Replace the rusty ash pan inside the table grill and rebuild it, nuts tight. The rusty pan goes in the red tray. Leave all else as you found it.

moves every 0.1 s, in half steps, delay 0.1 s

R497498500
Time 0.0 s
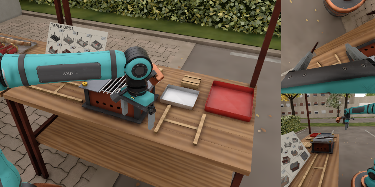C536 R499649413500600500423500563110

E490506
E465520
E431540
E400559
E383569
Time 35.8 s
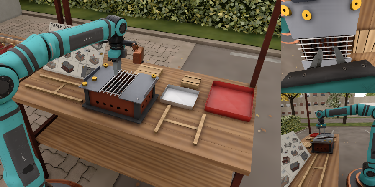C536 R479655509499600500543500590038

R651498510499644498500
R650498510499642498500
R645500508499636499500
R630500507498624499500
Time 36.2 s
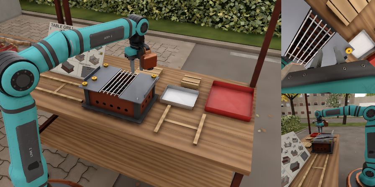C536 R503655511499600500594501534038

R604500505500598500500
R572498504500570498500
R540498501500540498500
hold
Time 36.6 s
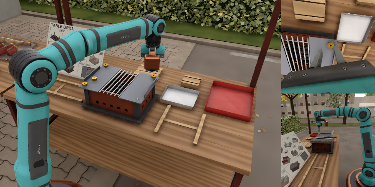C536 R517655512500600500599500488038

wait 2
R498496500
hold
R498510500
R498530500
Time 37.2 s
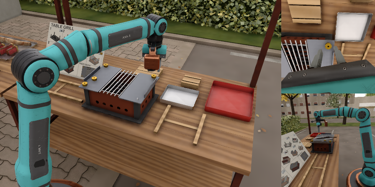C536 R518655512500600500599500485038

R498548500
R498556500
R500544500
R498526498500500500462
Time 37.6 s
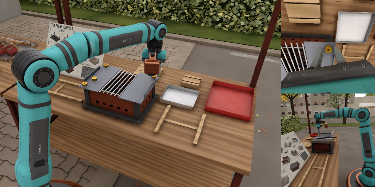C536 R518663513500600500599500485038

hold
hold
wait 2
R498502498500468500500
R498502498500422500500
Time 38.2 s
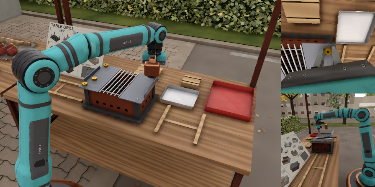C536 R518664513500600500599500485024

R498502498500380500500
R498502500500356500500
R496502499500350500500
R496502499500348500500
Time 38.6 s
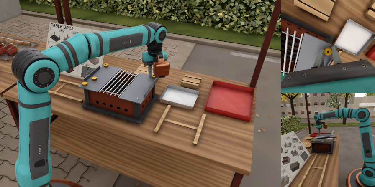C536 R518664513500600500590500544024

R498500499500348500500
R497500500500346500500
R497500499500346500500
R497502499500346500500
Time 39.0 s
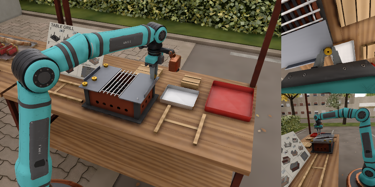C536 R518664513500600500528500596024

R498502498500346500500
R498502500500346500500
R498500500500348500500
R498500499500348500500
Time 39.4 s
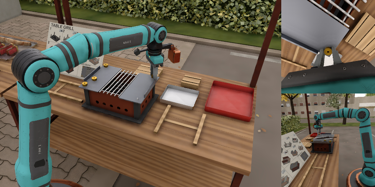C536 R518664512500600500448500585024

R497500500500348500500
R497502500500346500500
R497502499500346500500
R498502501500346500500
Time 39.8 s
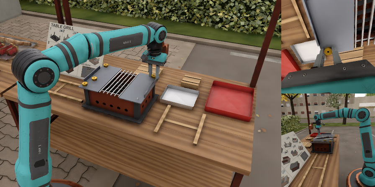C536 R518664512500600500402500519024

R498500500500346500500
R498500500500346500500
R497500501500346500500
R497502501500348500500
